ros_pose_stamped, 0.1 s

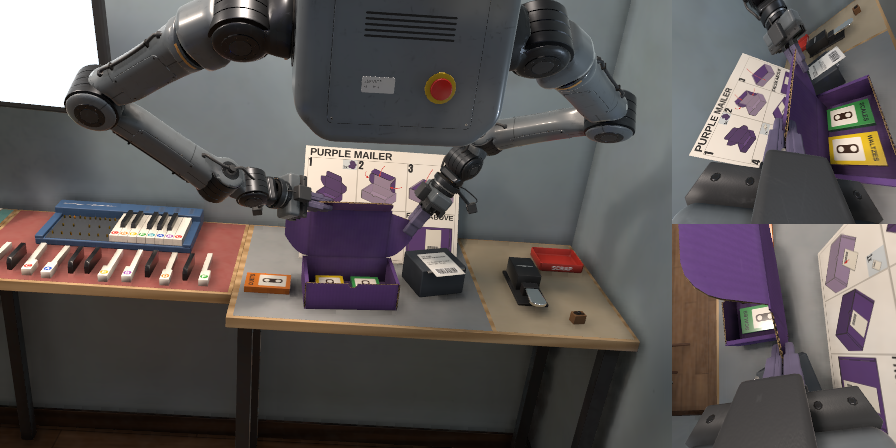R 391 -156 153, 0 52 -85, 100 1 1, 6. L 361 58 222, 46 -82 -36, -62 0 -78, 6. Base. Camera -1094 212 835, 90 -11 -41, -9 -99 8
right_pose: {position: {x: 0.3905, y: -0.1562, z: 0.1530}, orientation: {x: -0.677, y: -0.683, z: -0.194, w: 0.191}}
right_gripper: {position: 0.0060}
left_pose: {position: {x: 0.3608, y: 0.0576, z: 0.2216}, orientation: {x: 0.425, y: -0.705, z: 0.567, w: 0.019}}
left_gripper: {position: 0.0064}
base: {forward: 0.0000, left: 0.0000, turn_left: 0.000}

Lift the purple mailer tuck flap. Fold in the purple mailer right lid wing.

right_pose: {position: {x: 0.3903, y: -0.1565, z: 0.1528}, orientation: {x: -0.678, y: -0.682, z: -0.194, w: 0.195}}
right_gripper: {position: 0.0004}
left_pose: {position: {x: 0.3573, y: 0.0565, z: 0.2144}, orientation: {x: 0.363, y: -0.705, z: 0.607, w: -0.056}}
left_gripper: {position: 0.0000}
